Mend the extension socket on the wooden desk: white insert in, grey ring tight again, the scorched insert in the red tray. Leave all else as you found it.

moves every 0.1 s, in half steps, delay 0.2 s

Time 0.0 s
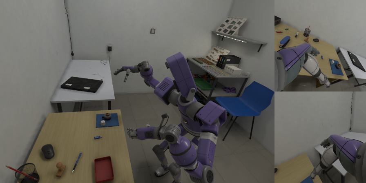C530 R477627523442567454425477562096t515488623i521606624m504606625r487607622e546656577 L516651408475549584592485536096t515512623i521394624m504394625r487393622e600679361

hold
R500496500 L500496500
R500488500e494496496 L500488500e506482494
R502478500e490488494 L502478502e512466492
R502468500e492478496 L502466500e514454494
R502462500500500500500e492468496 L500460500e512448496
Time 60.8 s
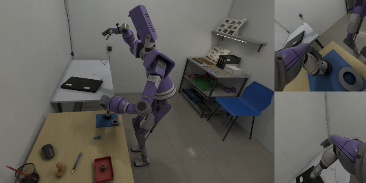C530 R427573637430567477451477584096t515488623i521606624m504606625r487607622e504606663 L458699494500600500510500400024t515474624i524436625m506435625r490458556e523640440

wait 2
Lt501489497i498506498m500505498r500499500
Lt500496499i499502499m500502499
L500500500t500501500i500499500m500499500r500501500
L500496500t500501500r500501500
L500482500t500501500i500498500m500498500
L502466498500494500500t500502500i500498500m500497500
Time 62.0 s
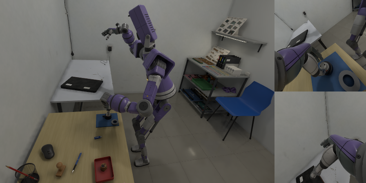C530 R426573637430567477451477584096t515488623i521606624m504606625r487607622e504606663 L459692493500600500523500403035t514479624i524430626m506428625r490458557e525638438

L530496470500430502500t501518500i500483500m500483500r500501505
L530498470500430500500t500517500i500483500m500483500
L530500470500428500500t500514499i500486499m500485500
L530502472500430500500t500507499
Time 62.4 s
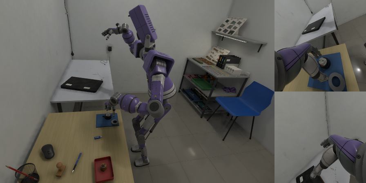C530 R426573637430567477450477584096t515488623i521606624m504606625r487607622e504606663 L465690487500600500568500426078t515501624i524407626m506408625r490460565e541633431

L530508472500430500500e566520523
L526516474500430500500
L518522480498438500500
L510526490498450500500
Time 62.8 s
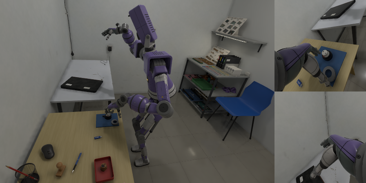C530 R426573637430567477450477584096t515488623i521606624m504606625r487607622e504606663 L471691481500600500596500470096t515511624i524396625m506396625r490460565e555633432

L504530496498470500500
L502530498498488498500
L500520500
L500508500500500500500
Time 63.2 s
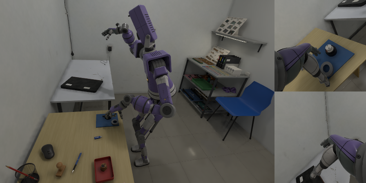C530 R426573637430567477451477584096t515488623i521606624m504606625r487607622e503606663 L473696479500600500600500501096t515511624i524396625m506396625r490460565e564642442

hold
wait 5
L500500498
hold
hold
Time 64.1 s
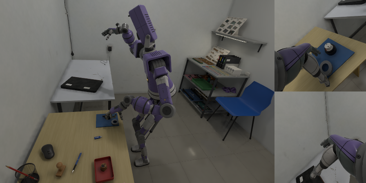C530 R426573637430567477451477584096t515488623i521606624m504606625r487607622e503606663 L473698479500600500600500501096t515511624i524396625m506396625r490460565e564643443

hold
L502512502t500492501i500507501m500505500
L504526502t500487501i500513501m500511500
L504532502t500487500i500512500m500512500
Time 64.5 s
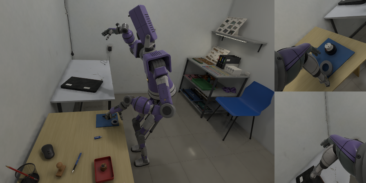C530 R426573637430567477451477584096t515488623i521606624m504606625r487607622e503606663 L473698479500600500600500501096t515510624i524397625m506396625r490460565e564643443

L502530502t500490500i500509500m500512500
L502526500t500489500i500510500m500512500
L502518500t500493500i500510500m500512500
L502510500t500496500i500508500m500505500
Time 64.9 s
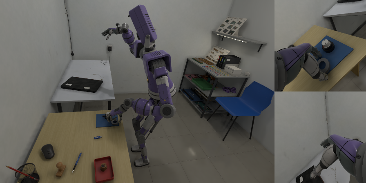C530 R426573637430567477451477584096t515488623i521606624m504606625r487607622e503606663 L474705479500600500600500501068t515494625i524412626m506411625r490460565e565645445

Lt500497500m500504500
Lt500495499i499502499m500503499
Lt501481498i499509499m500510498r500499498
Lt502469494i498515497m500515496r500500497
L500500500r500500497
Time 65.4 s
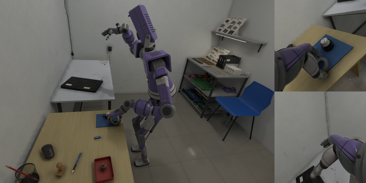C530 R426573637430567477451477584096t515488623i521606624m504606625r487607622e504606663 L474706479500600500600500501054t515488624i524420625m506419625r490460565e565645446

L500498500t501474495r500500497
L500484500t501478496i499512498m500512497r500500497
L500468500500496500500t501481497i499510499m500511498r500500497
L498458500500482500500t501484498i499508500m500509499r500499497
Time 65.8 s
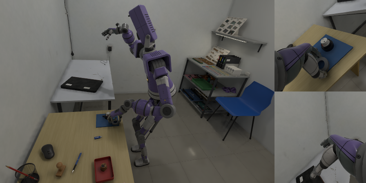C530 R426573637430567477451477584096t515488623i521606624m504606625r487607622e504606663 L474706479500600500600500501051t515487624i524421625m506421625r490460561e565645446

L498454502500464500500t501486498i499507499m500507499r500499497
L496448506500448500500t501488499
L490446510498438500500t501489499i499506499m500506499r500499498
L476458520498434500500t501489499i499505500e449568595
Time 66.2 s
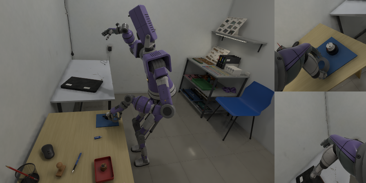C530 R426573637430567477451477584096t515488623i521606624m504606625r487607622e503606663 L474697479500600500598500519052t515488624i524421625m506421625r490459557e566647448

L464474532500434500500t501488499r500498499
L456486540500434500500t501486499i499506500m500506499
L454494544498434500500
L456500544498436500500m500507499
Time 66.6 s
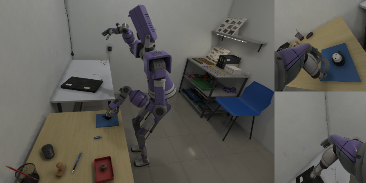C530 R426573637430567477451477584096t515488623i521606624m504606625r487607622e504606663 L469689484500600501578500563053t515488624i524421626m506421625r490457556e558661468

L460504540498442500500t500487499e421510587
L470510530498456500500
L480516518500472500500
L490518508500486500500
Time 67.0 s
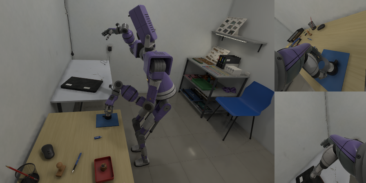C530 R426573637430567477451477584096t515488623i521606624m504606625r487607622e504606663 L460689493500600500542500591052t515488625i524421626m506421626r490457556e540667491

L498516502
L500512500
L500508500
hold
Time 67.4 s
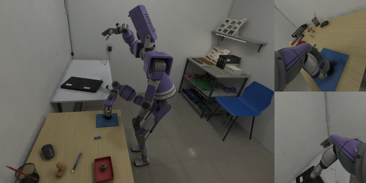C530 R426573637430567477451477584096t515488623i521606624m504606625r487607622e504606663 L458693494500600500534500594052t515488625i524421626m506421626r490457556e536667496

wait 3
L498500498
L498502496
L498506498
L500508500
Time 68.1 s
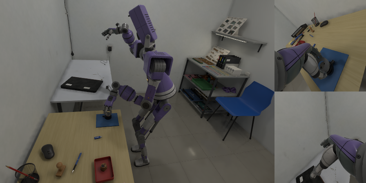C530 R426573637430567477451477584096t515488623i521606624m504606625r487607622e503606663 L458694494500600500534500594052t515488625i524421626m506421626r490457556e536667496

L500510500
L500510500
L500510500
L500510500
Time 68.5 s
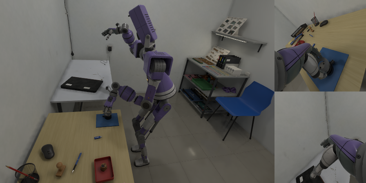C530 R426573637430567477451477584096t515488623i521606624m504606625r487607622e503606663 L458695494500600500534500594052t515488625i524421626m506421626r490457556e536667496

L500512500
L500512500
L500510500
L500510500
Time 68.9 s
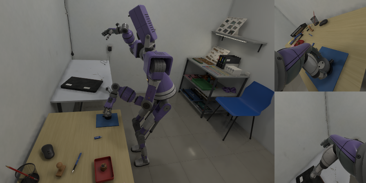C530 R426573637430567477451477584096t515488623i521606624m504606625r487607622e503606663 L458698494500600500534500594052t515488625i524421626m506421626r490457556e537667496

L500510500
L500512500
L500514500
L500498500
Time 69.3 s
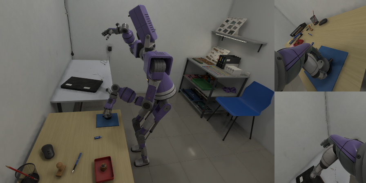C530 R426573637430567477451477584096t515488623i521606624m504606625r487607622e503606663 L458700494500600500534500594053t515488625i524421626m506421626r490457556e537667496

hold
Lt502486498
hold
hold
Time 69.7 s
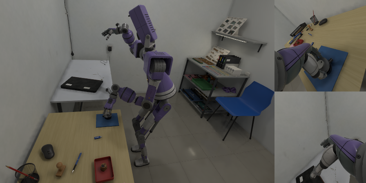C530 R426573637430567477451477584096t515488623i521606624m504606625r487607622e504606663 L458700494500600500534500594053t514488625i524421626m506421626r490457556e537667496

hold
L500504500t502478497i499511498m500511497r500501501
L500508500t503467493i499516497m500516495
L500510500t503466492i499516497m500516495
L500512500500504500500t503465492i498516497m500516496r500499500
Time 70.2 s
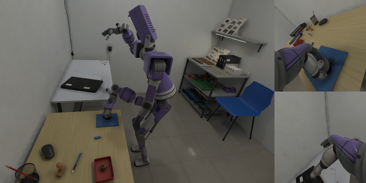C530 R426573637430567477451477584096t515488623i521606624m504606625r487607622e503606663 L458700494500600500534500594052t515488624i524421626m506421625r490457556e538667496

L500512500500528498500t503466492
L500510500500556498500t503467493e531498434
L502512500502580498500t503469494i499514498m500514497r500500499e537490394
L502512498502598498500t503471495i499513498m501513497e539478372
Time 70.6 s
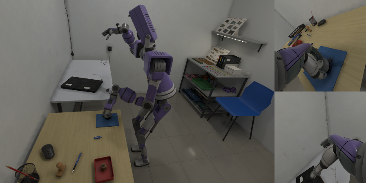C530 R427573637430567477451477584096t515488623i521606624m504606625r487607622e504606663 L457700494500600500542500591051t515488624i524422625m505422625r490457556e539667494

L502512498500608498500t503473495i499512498m501512497e531464366
L502512500500610500500t502475496m500511498e517448364
L502512500502612498500i498511499m500511498e499432362
L502512498502610498500e477420374
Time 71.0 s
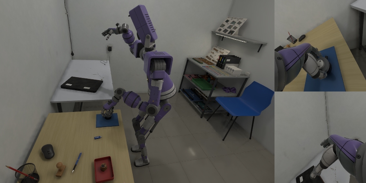C530 R427573637430567477450477584096t515488623i521606624m504606625r487607622e504606663 L457700494500600499589500545051t515488624i525422625m506422625r490457555e546662469

L504512498502610498500
L504512498502608498500t501473495i499512498
L504512496502604496500t501471495i499513498m500513498
L504512494502598496500t502470494i498514498m500513497e426438461
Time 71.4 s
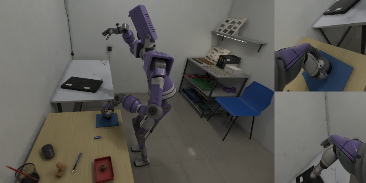C530 R427573637430567477451477584096t515488623i521606624m504606625r487607622e504606663 L457700494500600499594500465051t516488624i524422625m506422625r490457555e541647443

L502512494502596498500i498514498m500514497e424456483
L502512494500600498500t502471495
L502510494500606498500
L502510496500608498500t500472495
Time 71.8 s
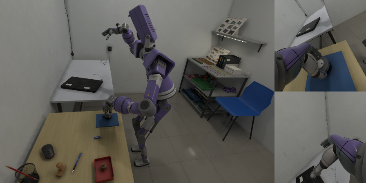C530 R427573637430567477451477584096t515488623i521606624m504606625r487607622e504606663 L457700494500600500545500411051t516487624i524421625m505421625r490457555e526633433

L502510496500610498500
L500510496500612498500t500474495m501514497
L500510496498610498500
L500510496498610498500e421488563
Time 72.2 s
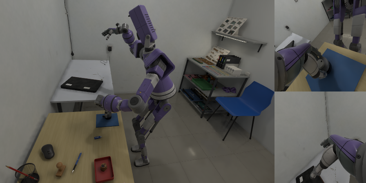C530 R427573637430567477451477584096t515488623i521606624m504606625r487607622e503606663 L458701494499600500467500405051t515487624i524421625m505421625r490457555e509633441

L500510496498610498500e431484559
L500510496498610500500e441486557
L500510498498610500500e454486550
L498508498498610500500e454472540
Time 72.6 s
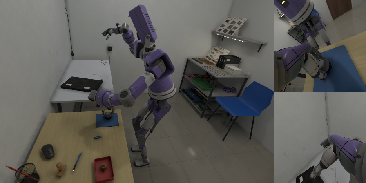C530 R427573637429567477451477584096t515488623i521606624m504606625r487607622e503606663 L458701494500600501409500458051t514487624i524421625m506421625r490457555e493631453

L498508498498600498500e456460530
L498508498498580498500e468466520
L500508498500554500500e480478514
L500508498500522500500t504474496i498513498m500514497
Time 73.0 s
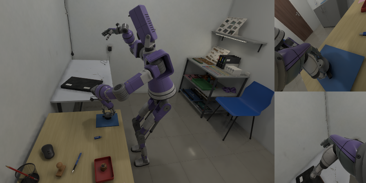C530 R427573637430567477451477584096t515488623i521606624m504606625r487607622e504606663 L458701494500600500406500534051t514487624i524421625m506421625r490457555e484625461

hold
hold
Lt504475496m500513497
L500504500t502488499i499506499m500506499
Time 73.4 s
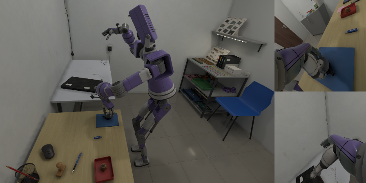C530 R427573637430567477451477584096t515488623i521606624m504606625r487607622e504606663 L458701494500600500417500555051t514488624i524422625m506421625r490457555e481621462

L500500502500502500500t499500500i500499500m500500501
Lt500501500m500499500
L500500500500500500500t500501500i500499500m500498500
L500502500500492500500t500502500i500498500
L500502502500484500500t500503500i500497500m500497500
L500500502500466500500t500507500i500491500m500492500r500502504
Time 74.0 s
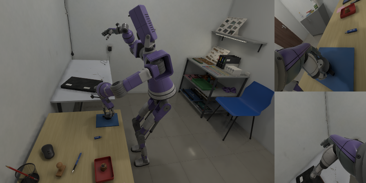C530 R426573637430567477451477584096t515488623i521606624m504606625r487607622e504606663 L458701494500600500417500556056t514490624i524420625m506419625r490457555e481621462

L500500500500444500500t501506500r500501505
L502500498500420500500i499495500r500501505
L502500500500404500500t501501500r500501506e526510466
L500502500500396500500
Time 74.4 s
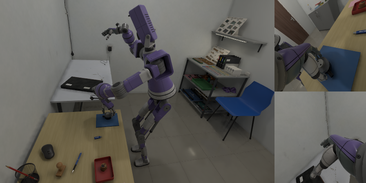C530 R426573637430567477451477584096t515488623i521606624m504606625r487607622e504606663 L458701494500600500405500533069t514496624i524412625m506412626r490458559e483623461

L500502500500394500500m501499500r500501504
L500500500500396500500e553508441
L500500500500396500500
L500500500500392502500
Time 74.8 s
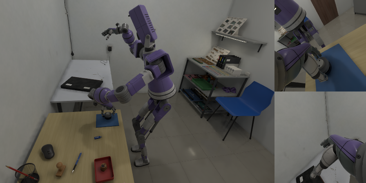C530 R426573637430567477450477584096t515488623i521606624m504606625r487607622e504606663 L458701494500600499409500459072t515497624i523410625m506410625r490459565e490626452

L502500498500392502500e581498437
L502500498502394502500
L500500500502396502500
L502502500500400502500e566486457
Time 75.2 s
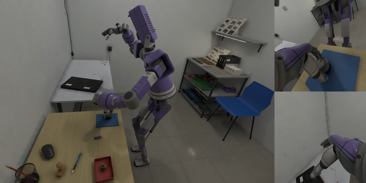C530 R426573637430567477451477584096t515488623i521606624m504606625r487607622e503606663 L458701494501600499466499406072t515497624i523410625m507410625r490460566e505626439

L502500502500410502500e558494471
L502500504500412502500e568522487
L502500506500414502500e578552507
L502500504500412504500e582572527
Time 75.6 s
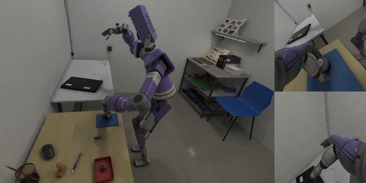C530 R426573637430567477450477584096t515488623i521606624m504606625r487607622e504606663 L458701494501600499538498408072t515497624i523410625m507410625r490460566e519625430

L500500502498406504500
L498500500498400504500
L496498502498396504500
L498498500498394502500
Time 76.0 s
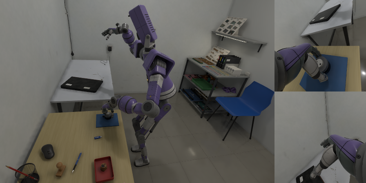C530 R426573637430567477450477584096t515488623i521606624m504606625r487607622e503606663 L458701494502600500587498451072t515497624i523410625m507410625r490460566e535638435

L500498500496394502500
L500498502496394502500
L500498502496392502500
L500498502496396500500e467544620
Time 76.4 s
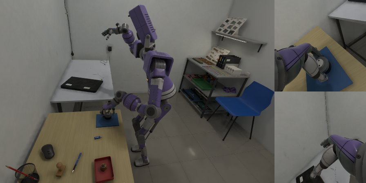C530 R426573637430567477451477584096t515488623i521606624m504606625r487607622e503606663 L458701494501600501596499527072t515497624i523410625m507410625r490460566e542655453

L500498504496414500500
L500498504498434500500e461512566
L500498502498464500500
hold
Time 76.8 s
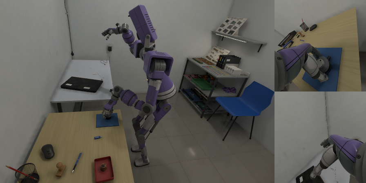C530 R426573637430567477451477584096t515488623i521606624m504606625r487607622e503606663 L458701494500600501552499585072t515497624i523410625m507410625r490460566e537665478

hold
hold
L498498502t500496500i500503500m500503500
L498496502t500490500i500509500m500509500
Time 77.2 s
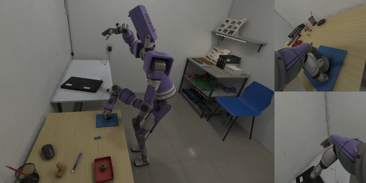C530 R426573637430567477451477584096t515488623i521606624m504606625r487607622e503606663 L458701494500600500538500592072t515497624i523410625m507410625r490460566e534665482

Lt500488500i500512500m500512500
Lt500499500i501500500m500501500
Lt500492500i500502500m499502499r500500499
Lt501479497i499508499m499508498r500500497
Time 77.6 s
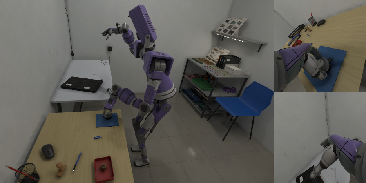C530 R426573637430567477451477584096t515488623i521606624m504606625r487607622e503606663 L458700494500600500538500592056t515489624i524418626m507418626r490460566e533665482

Lt502467493i498516498m499515496
Lt503469493i499516498m500515497r500500497
L500506498t503467492i499520497m500519496r500500497
L500512500500504500500t503467491r500500497
L500512500500526498500r500500497
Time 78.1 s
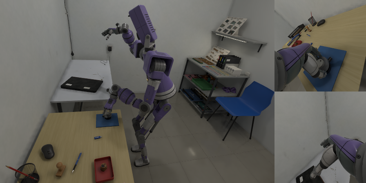C530 R426573637430567477451477584096t515488623i521606624m504606625r487607622e503606663 L458700494500600500539500592052t515485624i524418625m506419625r490460563e533665482

L500512500500554498500i498518497m500516496r500499497e525488440
L500512500500582498500t503468492i498517497r500499497e533476406
L500512500502600498500t503470493i499515498m500514497e533462386
L502512500502606498500t503471494m500513498r500499498e525446378
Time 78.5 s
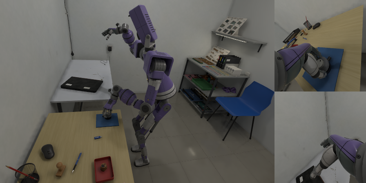C530 R427573637430567477451477584096t515488623i521606624m504606625r487607622e504606663 L457701494500600500556500583051t514486624i524420625m506420625r490459559e536664476

L502512500502610498500t503471494i499513498m501512498e513432378
L502512500502608498500t503472495i499512499r500498499e497422390
L502512500502610498500t503473495m500511498
L504512500502606498500
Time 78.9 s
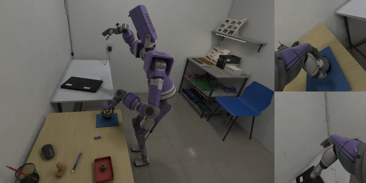C530 R427573637430567477451477584096t515488623i521606624m504606625r487607622e504606663 L457701494500600499598500522051t514487624i524421625m506421625r490458556e540653451

L504512500502602496500
L504512500504594496500
L502512498504588498500t503471494i499513498m501512498e438444475
L502512498502584498500
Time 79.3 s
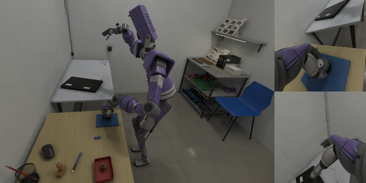C530 R427573637430567477451477584096t515488623i521606624m504606625r487607622e504606663 L457701494500600499585499447052t514487624i524421625m505421625r490457556e533636434

L502510498500586498500
L502510500500590498500t502470494
L502510500502600498500
L502510500502606496500
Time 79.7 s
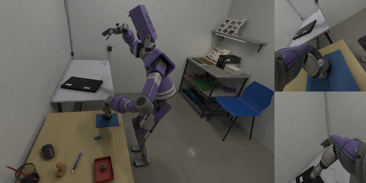C530 R427573637430567477451477584096t515488623i521606624m504606625r487607622e504606663 L457701494499600499537499407051t515487624i524420625m506421625r490457556e521628432

L502510500500606498500
L502510500500610498500
L502510500498610498500e419496565
L502510500498610498500e423486563
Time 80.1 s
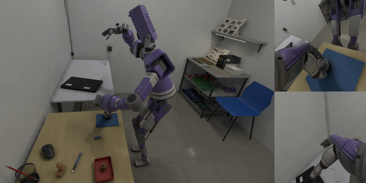C530 R427573637430567477451477584096t515488623i521606624m504606625r487607622e504606663 L457701494499600500463500407051t515487624i524420625m507420625r490456556e506629441

L502508500498610498500e431484563
L502508500500610498500e445486559
L502510500500610498500e457488554
L502510500498610500500e468490544
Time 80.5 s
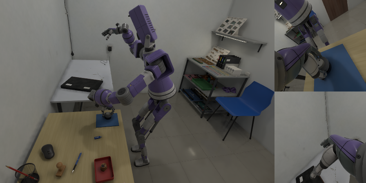C530 R426573637430567477451477584096t515488623i521606624m504606625r487607622e503606663 L457701494500600500407500462051t515487624i524420625m507420625r490456556e490627453

L502508500498594500500e478492530
L502508500500576498500e482488520
L502508498500544498500e486488512
L502508500498518500500
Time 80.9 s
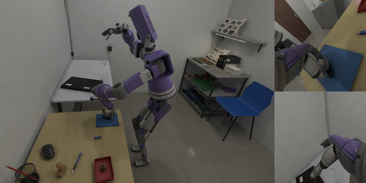C530 R427573637430567477451477584096t515488623i521606624m504606625r487607622e504606663 L457701494499600500408499538051t515487624i524420625m507420625r490456556e483624461

hold
hold
L502504498500500498500t501482498i499508500m500508499
L502498498t500497500i500501500m500501500
